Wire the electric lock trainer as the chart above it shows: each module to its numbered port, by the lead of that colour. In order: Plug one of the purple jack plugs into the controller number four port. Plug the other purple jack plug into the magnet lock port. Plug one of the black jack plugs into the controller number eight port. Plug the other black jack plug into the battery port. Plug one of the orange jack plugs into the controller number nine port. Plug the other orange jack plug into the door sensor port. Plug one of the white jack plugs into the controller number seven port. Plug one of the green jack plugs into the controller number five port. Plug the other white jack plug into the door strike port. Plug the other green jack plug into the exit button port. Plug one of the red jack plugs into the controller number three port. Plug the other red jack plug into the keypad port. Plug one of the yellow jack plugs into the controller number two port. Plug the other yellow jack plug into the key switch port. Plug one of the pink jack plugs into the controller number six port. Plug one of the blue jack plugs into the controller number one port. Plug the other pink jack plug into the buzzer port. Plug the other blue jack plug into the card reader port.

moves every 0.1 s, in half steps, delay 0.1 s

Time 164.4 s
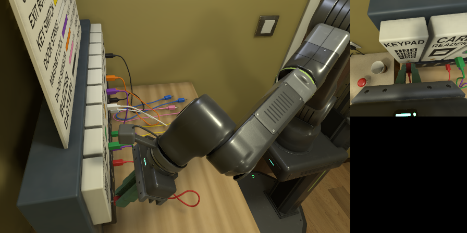C542 R480613313441580486477500597013e585544374

R484498499
R482498498
hold
R491498501
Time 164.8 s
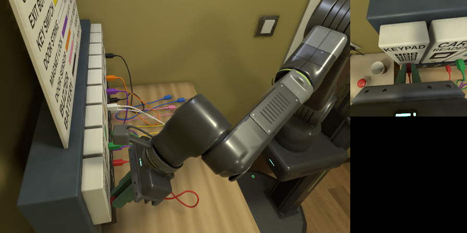C542 R479613312442580486477500597013e584544374

R494498502
R497498502
hold
R497498502
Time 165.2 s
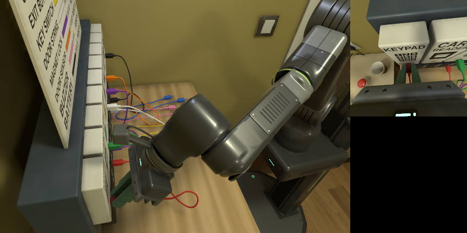C542 R479613312442580486476500597013e584544374

hold
hold
R500498503500500500500
hold
hold
hold
R502498503500500500500
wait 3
R502498503500500500515
hold
hold
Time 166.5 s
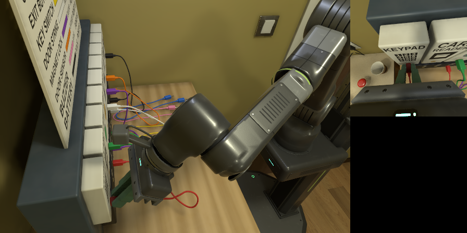C542 R479613312442580486476500597013e584544374

hold
hold
hold
hold
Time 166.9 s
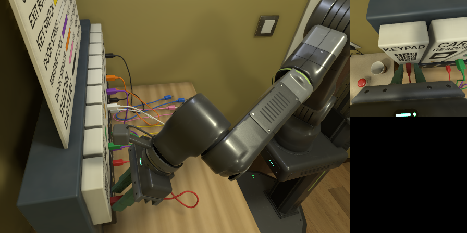C542 R479613312442580486476500597028e584544374

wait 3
R500498503500500503500
hold
R501496504
hold
hold
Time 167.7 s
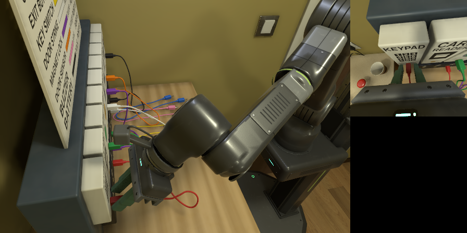C542 R479613313441580486476500597028e584544374

R504494502
R507490507500504500500
R525478521500514500500
R542470538500526500500
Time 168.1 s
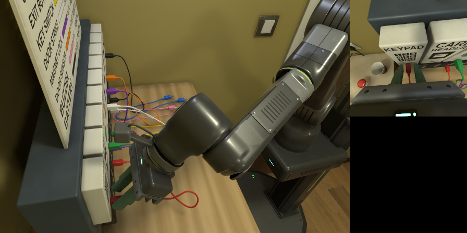C542 R479612313441580487477500597028e585543375

R559474561500542500500
R563488578502558499500
R562498586504568499500
R556506588504572499500
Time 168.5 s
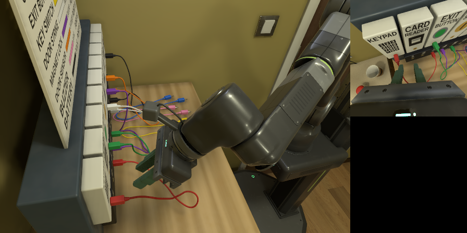C542 R490608324440580504507500600028e593538379

R552510589503574498500
R549510588502574496500
R543510587502574496500
R539510585504576495500
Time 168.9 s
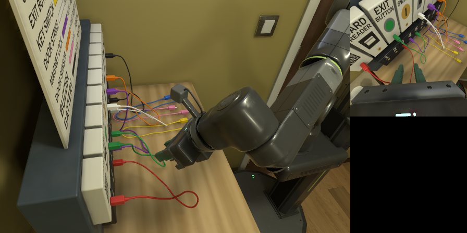C542 R502610345455580539562497578028e594537380

R534510584504578495500
R532512583502578496500
R531512584502578496500
R528510583501578494500
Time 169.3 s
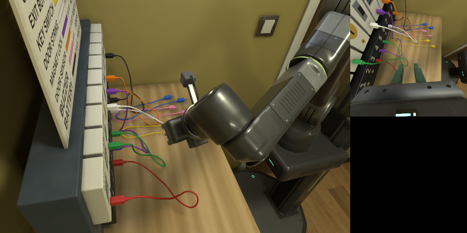C542 R509612360481580556592495539028e590538380

R524510584499578496500
R521510584499576496500
R518510583499576496500
R515510583499576496500
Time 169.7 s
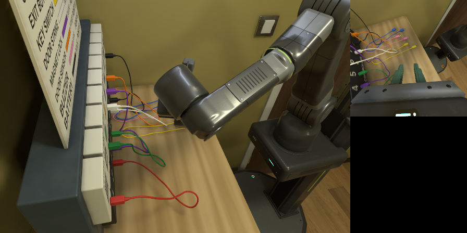C542 R514615380521580556597492476028e580540387

R510510582498572497500
R505510578498570497500
R502514575499566498500
R500524572499562498500
